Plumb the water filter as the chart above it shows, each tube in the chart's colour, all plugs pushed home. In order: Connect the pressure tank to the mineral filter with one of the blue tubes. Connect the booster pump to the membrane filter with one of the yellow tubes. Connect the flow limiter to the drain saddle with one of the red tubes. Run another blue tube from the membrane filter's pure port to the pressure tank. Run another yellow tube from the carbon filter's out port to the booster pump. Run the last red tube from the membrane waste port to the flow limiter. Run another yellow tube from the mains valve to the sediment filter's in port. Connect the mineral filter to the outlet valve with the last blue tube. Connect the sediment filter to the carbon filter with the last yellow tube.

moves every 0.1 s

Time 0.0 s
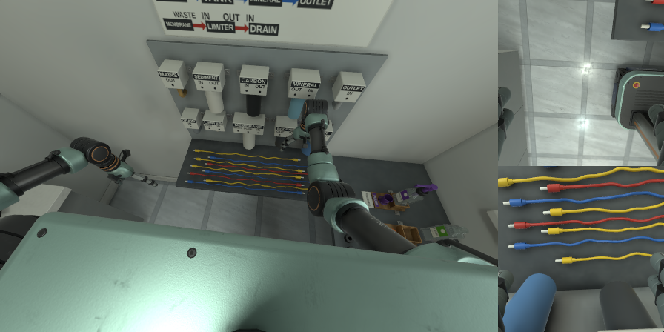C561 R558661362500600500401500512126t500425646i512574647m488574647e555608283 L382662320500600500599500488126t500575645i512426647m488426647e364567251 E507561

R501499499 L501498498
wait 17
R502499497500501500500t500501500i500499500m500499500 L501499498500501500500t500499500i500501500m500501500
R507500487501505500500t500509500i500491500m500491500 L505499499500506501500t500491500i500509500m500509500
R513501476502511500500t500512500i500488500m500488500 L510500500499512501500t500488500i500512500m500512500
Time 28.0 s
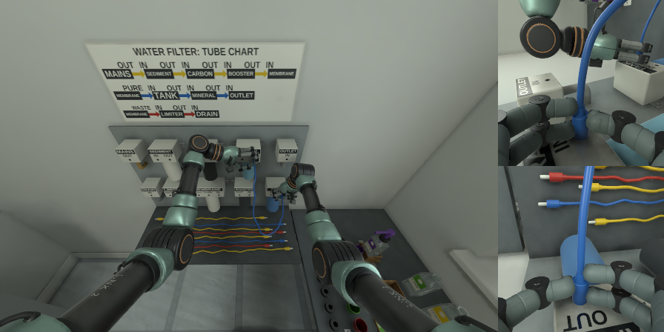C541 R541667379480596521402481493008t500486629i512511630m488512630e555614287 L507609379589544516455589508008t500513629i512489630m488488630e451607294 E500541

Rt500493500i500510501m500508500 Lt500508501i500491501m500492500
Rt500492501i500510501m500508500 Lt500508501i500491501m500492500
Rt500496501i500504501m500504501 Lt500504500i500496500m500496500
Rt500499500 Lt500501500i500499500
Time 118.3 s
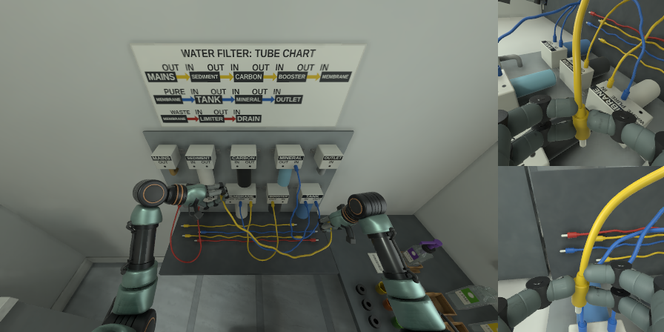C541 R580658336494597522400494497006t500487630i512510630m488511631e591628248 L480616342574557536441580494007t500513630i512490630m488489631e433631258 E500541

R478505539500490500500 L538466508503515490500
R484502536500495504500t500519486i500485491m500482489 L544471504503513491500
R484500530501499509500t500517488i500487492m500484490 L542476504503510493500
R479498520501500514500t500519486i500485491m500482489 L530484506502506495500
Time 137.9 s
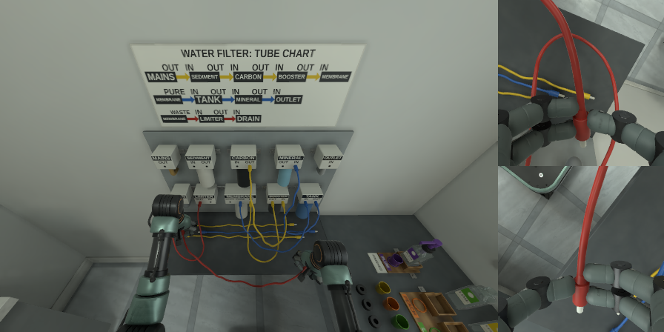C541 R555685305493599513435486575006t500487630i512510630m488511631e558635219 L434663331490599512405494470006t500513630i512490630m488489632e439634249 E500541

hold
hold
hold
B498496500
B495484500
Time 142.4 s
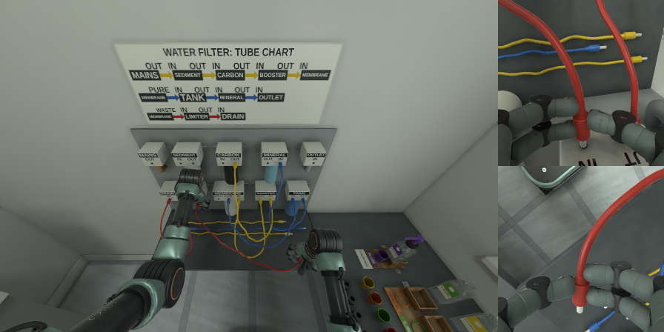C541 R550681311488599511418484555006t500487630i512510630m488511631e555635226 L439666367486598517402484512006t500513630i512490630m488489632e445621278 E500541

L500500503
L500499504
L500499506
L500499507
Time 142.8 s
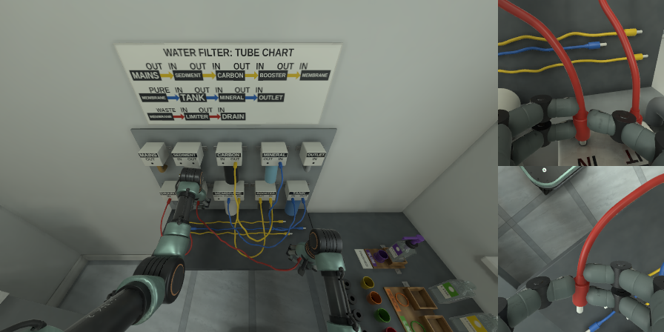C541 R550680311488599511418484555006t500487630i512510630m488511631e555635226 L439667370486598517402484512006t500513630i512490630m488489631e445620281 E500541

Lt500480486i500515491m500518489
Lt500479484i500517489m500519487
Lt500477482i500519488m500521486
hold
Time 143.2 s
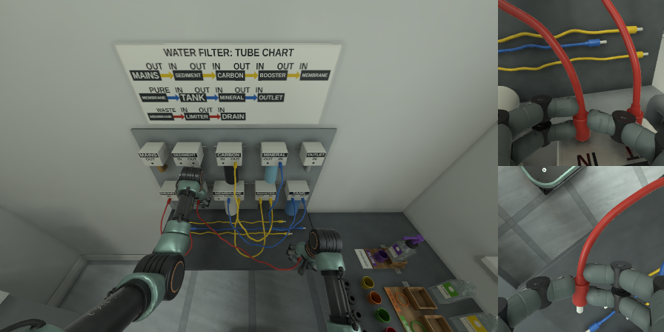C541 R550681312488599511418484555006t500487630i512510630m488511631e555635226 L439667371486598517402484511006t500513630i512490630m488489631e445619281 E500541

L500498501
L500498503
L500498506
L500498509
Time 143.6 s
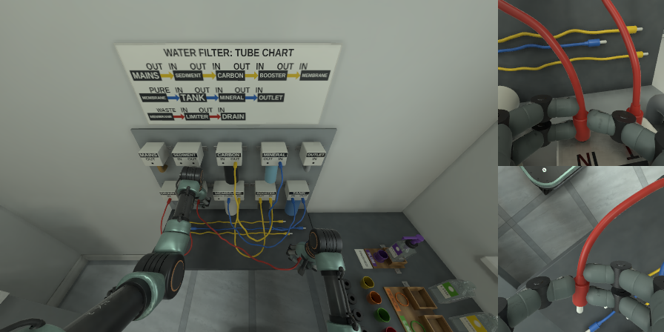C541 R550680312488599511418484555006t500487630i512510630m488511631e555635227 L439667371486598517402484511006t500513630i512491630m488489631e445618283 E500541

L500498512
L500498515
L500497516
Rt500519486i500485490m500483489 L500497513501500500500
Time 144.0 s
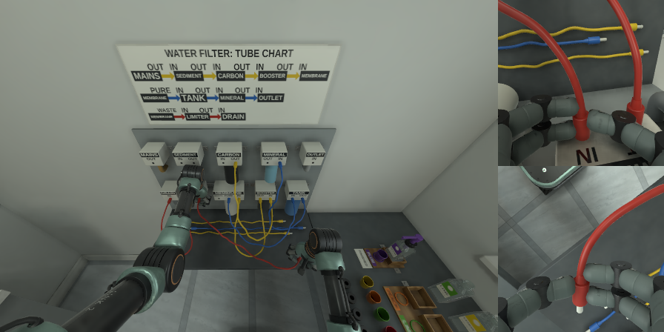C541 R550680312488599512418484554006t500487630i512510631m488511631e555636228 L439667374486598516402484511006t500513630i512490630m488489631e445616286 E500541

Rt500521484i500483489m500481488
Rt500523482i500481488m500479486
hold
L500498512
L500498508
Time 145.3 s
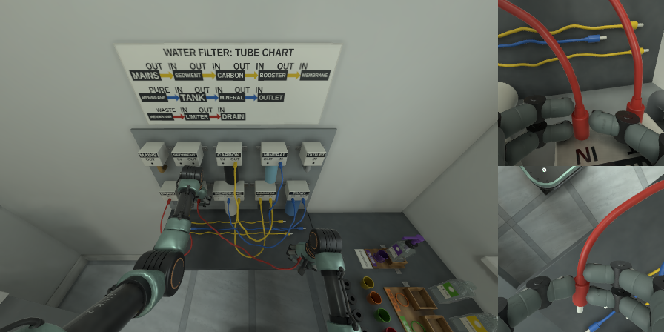C541 R550681311488599511418484555006t500487630i512510631m488511632e555635226 L439667373486598517402484511016t500517629i512484630m488484630e445618283 E500541

Lt500504500i500496501m500496500
Lt500501499i500499500m500499500
R500499498500499500500 L500498496t500499500i500501500
R500498499500498500500 L501495492
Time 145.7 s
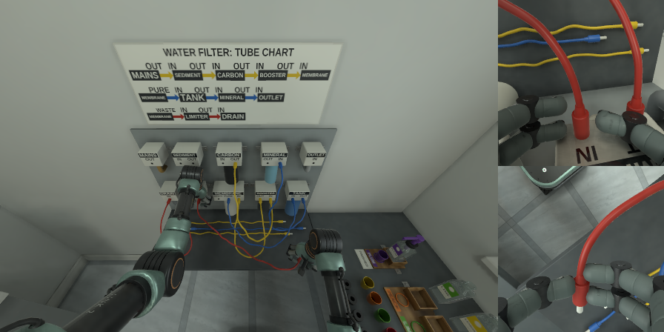C541 R550681311488599511418484554006t500487630i512510631m488511632e555635226 L439667372486598517402484511023t500521629i512480631m488481630e445618282 E500541

R499496499500496500500 L501492487
R499494500499494500500 L502488480
R500493501499493500500 L502484473
R501491502499492499500 L502483470
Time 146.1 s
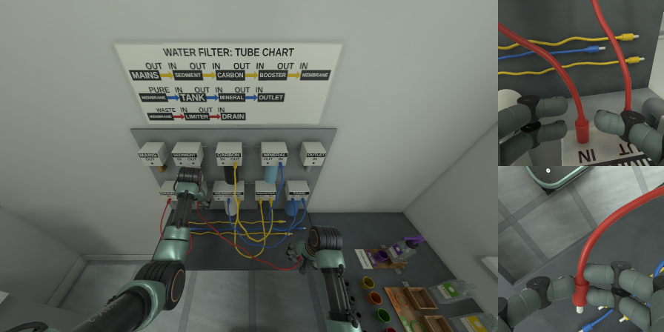C541 R549679311487599509414485548006t500487630i512510631m488511632e555635228 L440662364486598518402484511022t500520630i512481631m488481631e446622276 E500541

R501490502499492499500 L502484471
R501492503499493499500 L501486474499499499500
R501494504499495499500 L500490479
R500496502500497499500 L500494488499499499500
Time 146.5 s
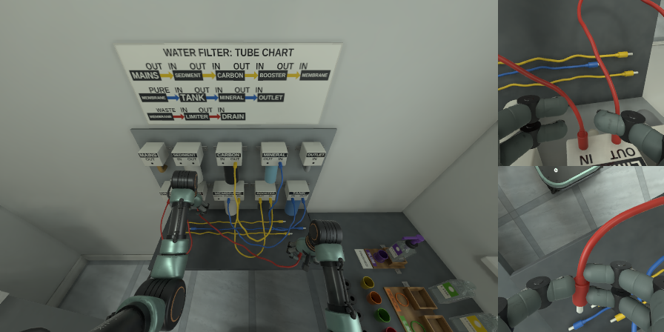C541 R550676313488599506409487539006t500487630i512510631m488511632e555636232 L440656354487598517402485511022t500520630i512481631m488481631e447627269 E500541

R500498500t500518487i500485491m500483490
Rt500520485i500484489m500482488
Rt500522483i500482488m500480487
Rt500523482i500481487m500479486
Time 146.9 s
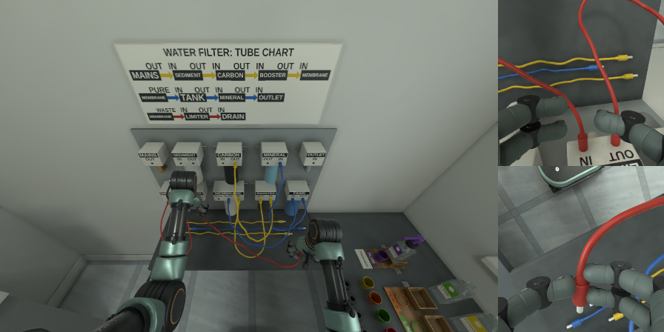C541 R550675313489599507409487538006t500487630i512510631m488511631e555636232 L441656353488598516402486510022t500520630i512481631m488481631e447627268 E500541

B500505500
B499514500
B498525499
Rt500522483i500482488m500480487 B497535499
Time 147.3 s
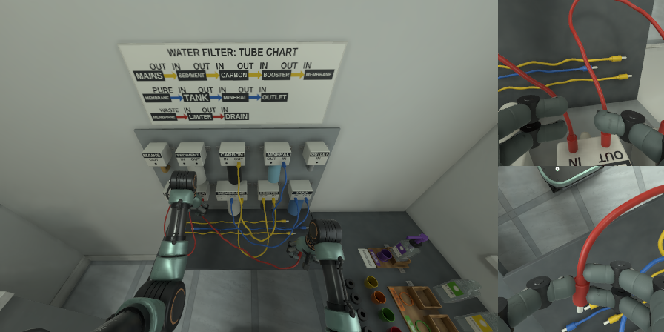C541 R549675313488599507409486538006t500488630i512510630m488511631e554636232 L439656353487598516402485510022t500520630i512481631m488481631e447627268 E500541

Rt500519487i500485491m500483490 B497545500
Rt500517488i500486492m500484491 B496553500
B496559500
B496563500
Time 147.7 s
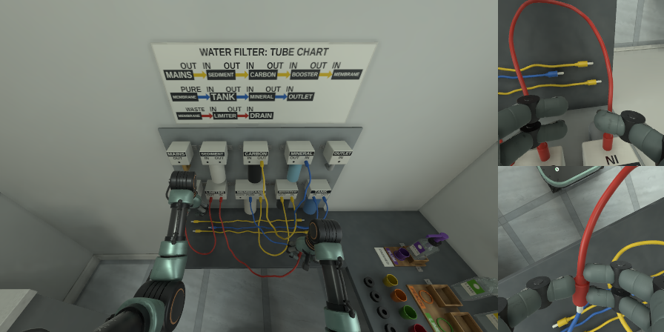C541 R550675313488599507409487538006t500487630i512510631m488511632e558636232 L440656353488598516402486510022t500520630i512481631m488481631e450627269 E500541

B496565500
B495569499
B495569499
B495567499
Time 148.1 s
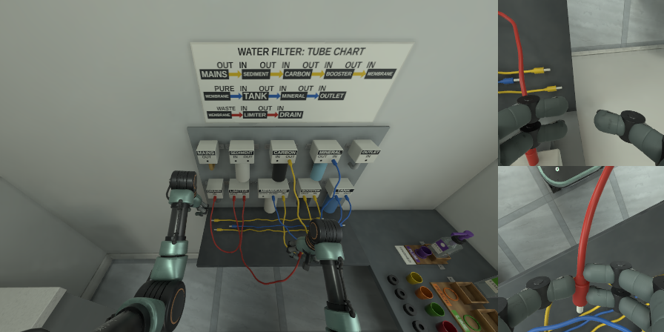C541 R550675313489599507409487538006t500487630i512510631m488511632e558636232 L440656353488598516402486510022t500520630i512481631m488481631e451627269 E500541

B496564500
B496558500
B497552500
B497544500
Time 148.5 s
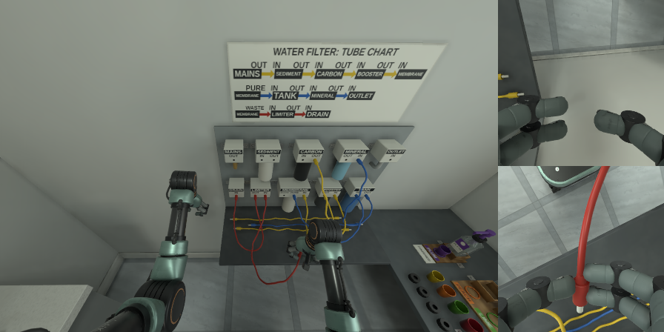C541 R550675313489599507408487538006t500487630i512510631m488511632e558636232 L441656353488598516401486510022t500520630i512481631m488481631e451627269 E500541

B497536500
B498525499
B499515500
hold
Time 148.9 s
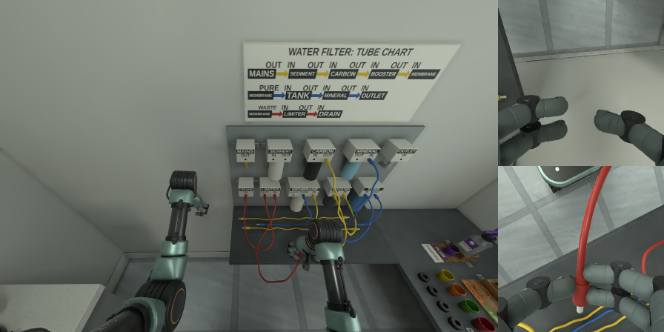C541 R551675314489599507408487538006t500487630i512510631m488511632e557636232 L441656353488598516401486510022t500520630i512481631m488481631e449627269 E500541

hold
hold
hold
hold
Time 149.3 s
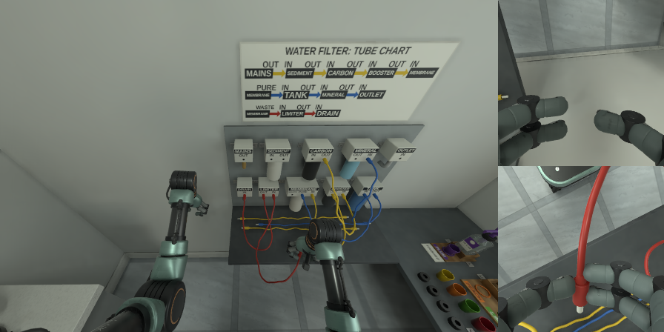C541 R549675313488599507409487538006t500487630i512510631m488511632e554636232 L440656353488598516402486510022t500520630i512481631m488481631e446627268 E500541

hold
R503494508500497499500 L500500494500498498500
R509490518501494497500 L504501488500497496500
R514486528502490496500 L506503482500495494500
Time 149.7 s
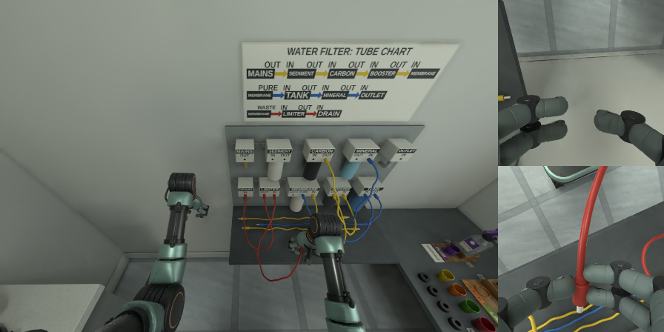C541 R552673319491599507406489533006t500487630i512510631m488511632e556635236 L442656350491598516401490507022t500520630i512481631m488481631e447628267 E500541

R515483534502488495500 L507504479501494492500
R514481538502487494500 L507505476501493491500
R512480539503486493500 L508505474501492491500
R508481539504486491500 L508506474501492491500
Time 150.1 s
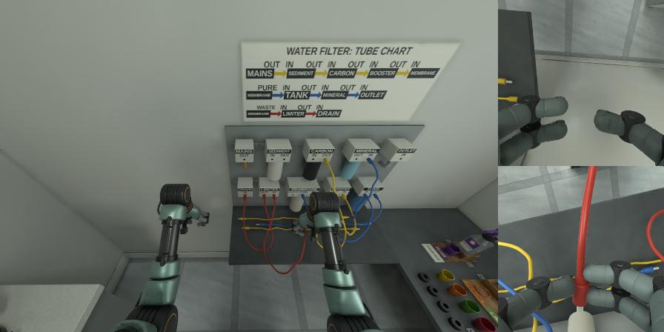C541 R558665336499600509401497513006t500487630i512510631m488511632e559633252 L445659339502598517400503496022t500520630i512481631m488481631e445631257 E500541

R503483539505486490500 L509506475502491491500
R496487537505488490500t500518487i500485491m500483490 L510505477502491492500
R491489538506489490500t500517488i500486492m500484491 L511505477502491492500
R491492539505491492500t500519486i500484490m500482489 L510505481502491493500
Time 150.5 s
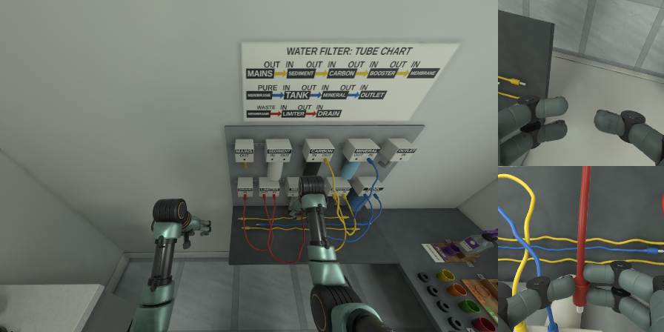C541 R557660353510598517401511495006t500487630i512510631m488511632e552628265 L450662330511597521403515483022t500520630i512481631m488481631e444635245 E500541

R494496540503495494500t500521484i500483489m500481488 L508505485501492494500
R497504536502498497500t500523482i500481487m500479486 L507504489501493495500
R499512527 L504502493501493496500
R501516516 L503501495501494497500
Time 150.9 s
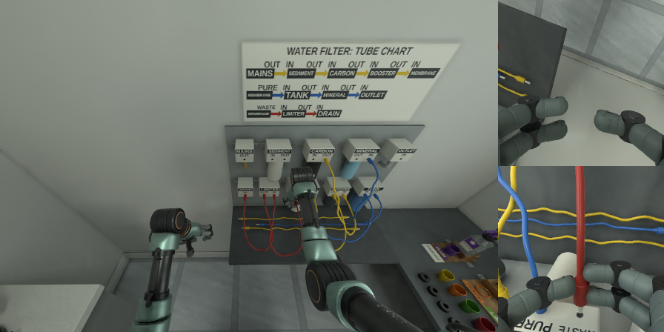C541 R556663367514597519402516492006t500488630i512510631m488511632e550621276 L452663326515596524406522472022t500520630i512481631m488481631e444635238 E500541

R500515507 L501499497501496499500
R500509501t500522483i500482488m500480487 L501499498
Rt500519486i500485490m500482489
Rt500517488i500486492m500484491
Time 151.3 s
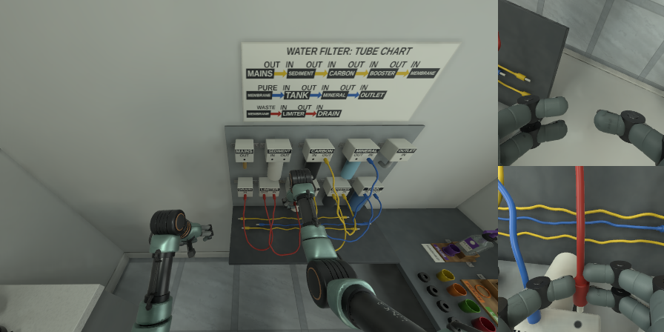C541 R556667368514597519401515492006t500487630i512510631m488511632e551620278 L452663326515596525407522470022t500520630i512481631m488481631e445635237 E500541

hold
hold
R501496505499500500500
R501494511498499500500
R501496511
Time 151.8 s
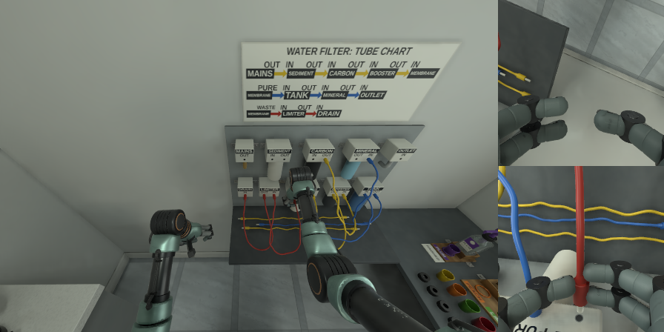C541 R556666371514597518402515492006t500487630i512510631m488511632e551618281 L452663326515596525407522470022t500520630i512481631m488481631e445635237 E500541

R501499508499500500500
R500500505
R500501503
R500501503
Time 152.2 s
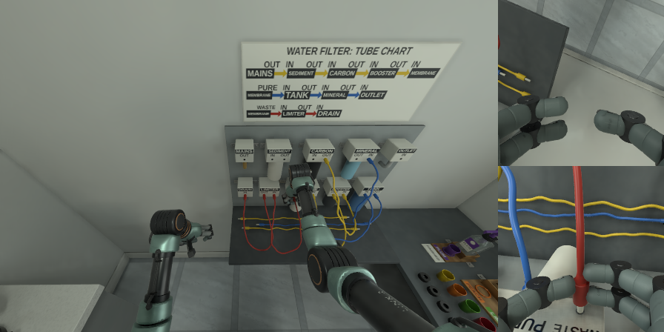C541 R556666374514598517402515491006t500487630i512510631m488511632e552616284 L452663326515596525407522470022t500520630i512481631m488481631e445635237 E500541

R500499504
R499498505
R500498506
R500498505t500519486i500484490m500482489
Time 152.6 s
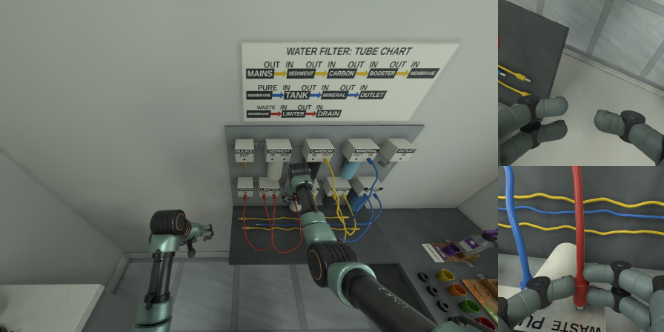C541 R556666376514598517402515492006t500487630i512510631m488511632e552614287 L452663326515596525407522470022t500520630i512481631m488481631e445635237 E500541

Rt500521484i500483489m500480488
Rt500523482i500481487m500479486
hold
hold
R499498503
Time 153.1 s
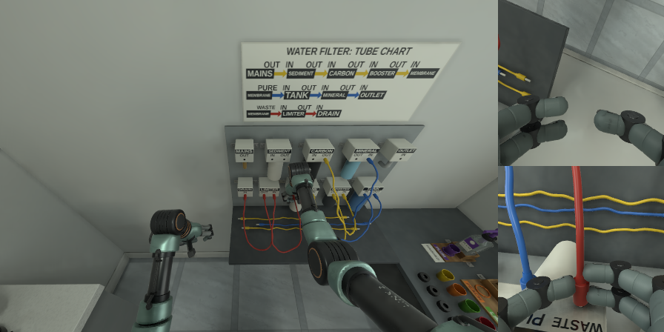C541 R556666376514598517402515492006t500487630i512509631m488511632e552613287 L452663326515596525407522470022t500520630i512481631m488481631e445635237 E500541

R499498505
R499498508
R499498512
R499498514
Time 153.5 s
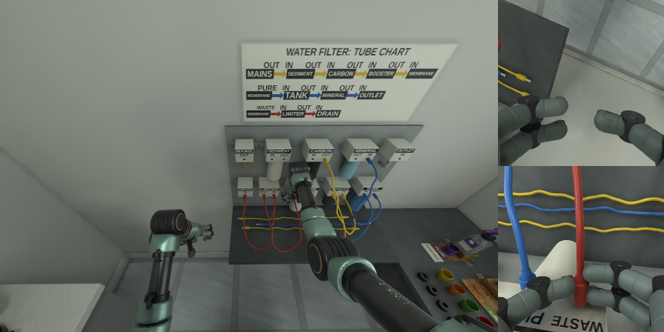C541 R556667379514598516402515492006t500488630i512509631m488511632e552611290 L452663327515596525407522470022t500520630i512481631m488481631e445636238 E500541

R499497515
hold
hold
hold
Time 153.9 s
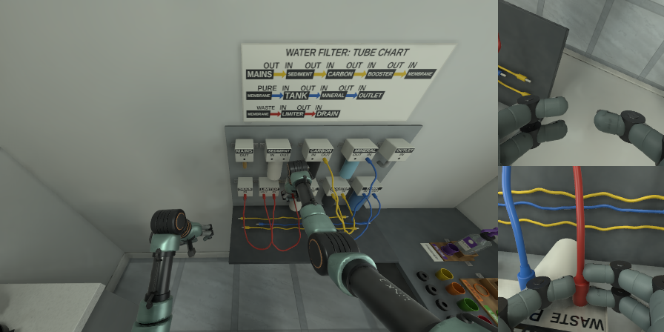C541 R556667380514598516401515492006t500488630i512510631m488511631e553609293 L452663327515596525407522470022t500520630i512481631m488481631e445636239 E500541

hold
hold
R500498507
R500498503
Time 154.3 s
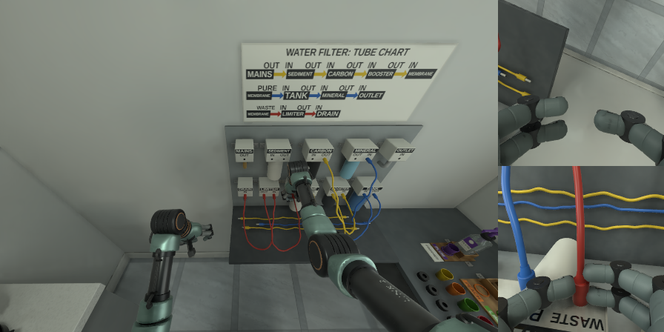C541 R556667380514598517401515492006t500488630i512510631m488511631e553610292 L452663327515596525407522470022t500520630i512481631m488481631e445636239 E500541

R500498501
R500499500
R500499499t500517488i500488492m500485491
Rt500504496i500500497m500498496
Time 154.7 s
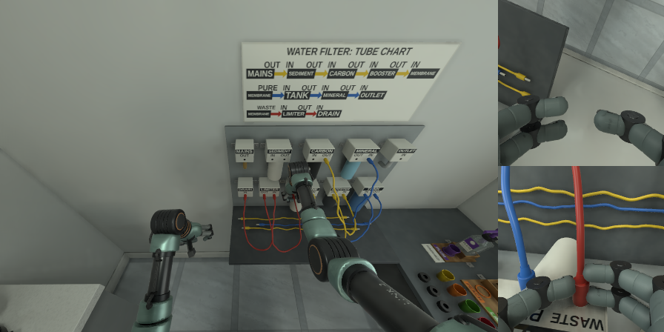C541 R556667378514598517401515492006t500487630i512510631m488511631e553612289 L452663327515596525407522470022t500520630i512481631m488481631e445635237 E500541

Rt500494499i500508500m500507499
R499499500t500492500i500509500m500508499
Rt500492501i500509500m500508500
Rt500496500i500504500m500504500
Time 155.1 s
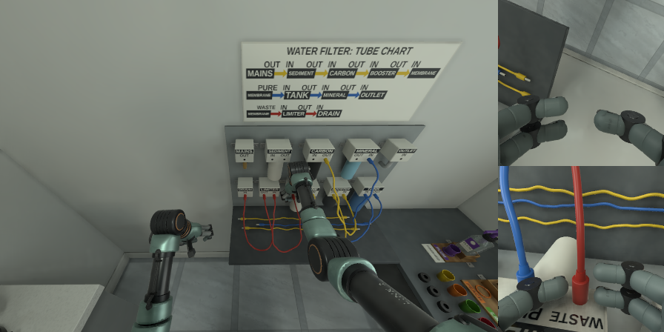C541 R556667378514598517402515492022t500480630i512519630m488519630e552612288 L452663326515596525407522470022t500520630i512481631m488481631e445635237 E500541

Rt500499500m500501500
R500498497 L499499498500499499500
R500494491 L497502498500498500500
R499489483 L493504497500496501500
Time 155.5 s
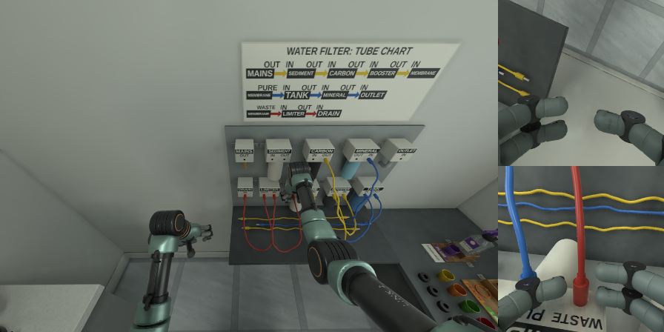C541 R556665376514598517402515491023t500479629i512520630m488520630e552613287 L452664326515596525408522468022t500520630i512481631m488481631e444635236 E500541

R498484473 L490507496499494501500
R499481465500501500500 L487509495499492501500
R507485459500506500500 L483512493499490502500
R516491455501512501500 L479514493499489502500
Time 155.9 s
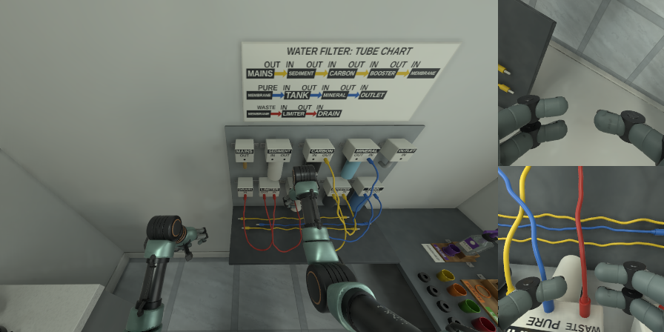C541 R558659361514598517401515498023t500479629i512520630m488520630e551622276 L445669324509596525412520456022t500520630i512481631m488481631e440636234 E500541

R524499457501516502500 L478515494500488502500
R527504463501517503500 L480514494500488502500
R528507466502519503500 L480514494499488502500
R527507469502518502500 L481512495499489501500
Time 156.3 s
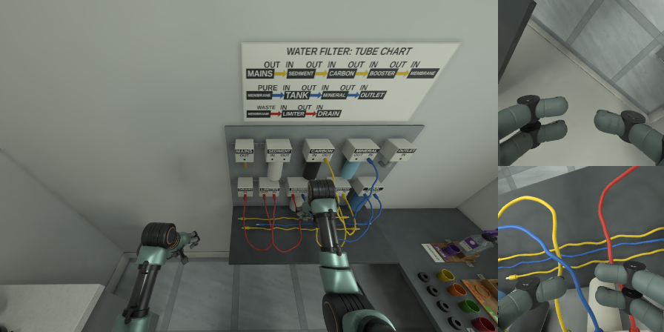C541 R568661345514598517403510524023t500479629i512520630m488520630e558630262 L436675322502597525421517441022t500520630i512481631m488481631e432635230 E500541

R527510469501518502500 L480512494499489501500
R527512470502519502500 L480513493499489501500
R527515471502519502500 L481513494499488501500
R527517471502518502500 L481513493499488501500
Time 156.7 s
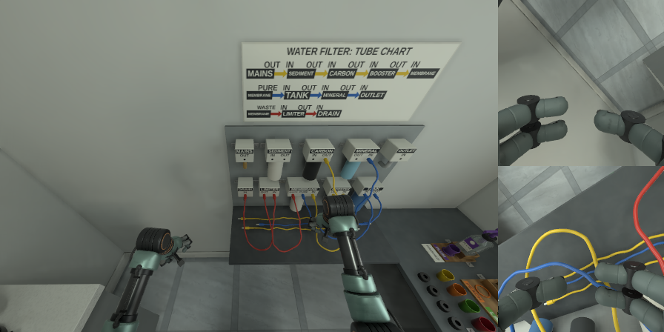C541 R580667333516598515413507549023t500479629i512520630m488519630e571633250 L427681320497597523432515428022t500520630i512481631m488481631e425634228 E500541

R527520473502518502500 L481513493499489502500
R526521474502518502500 L481514493499489502500
R526524475501518502500 L481515493499488501500
R526525476501518502500 L482515493499489501500
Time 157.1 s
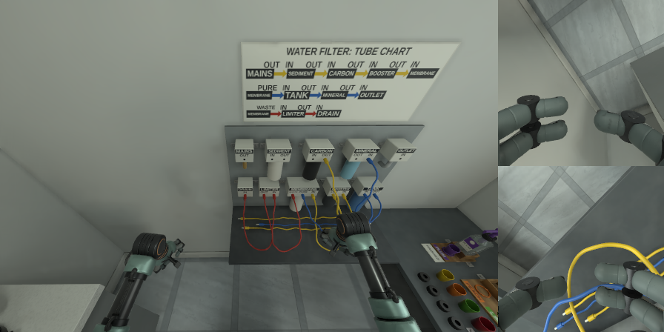C541 R591677322517598513429503571023t500479629i512520630m488519630e585631237 L419688317492598520445513417022t500520630i512481631m488481631e419633226 E500541

R526527475502519502500 L481515492499489501500
R525527477502518501500 L482514492499489501500
R524527478502517501500 L483513492499489501500
R521524481502515501500 L486512494499490500500
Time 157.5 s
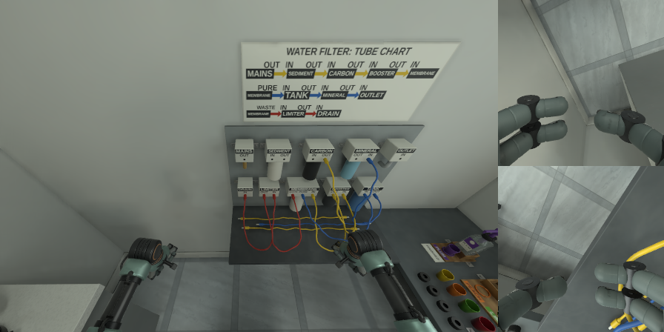C541 R602689313518598511450499587023t500479629i512520630m488519630e595627228 L411694314487598517459510409022t500520630i512481631m488481631e415631225 E500541

R517520485501512501500 L488510495499492500500
R513516489501509501500 L490507496500494501500
R507509493501505500500 L495504497
L498501498500499500500
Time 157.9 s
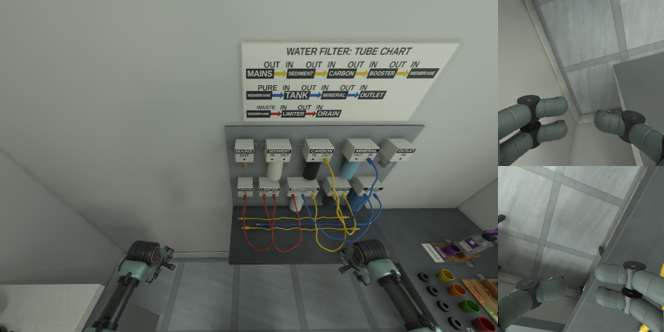C541 R607695309518598510461498592023t500479629i512520630m488519630e598625224 L408697313486598516465510407022t500520630i512481631m488481631e414631225 E500541

R500499499500500500500
L500499499
hold
hold
L501499499
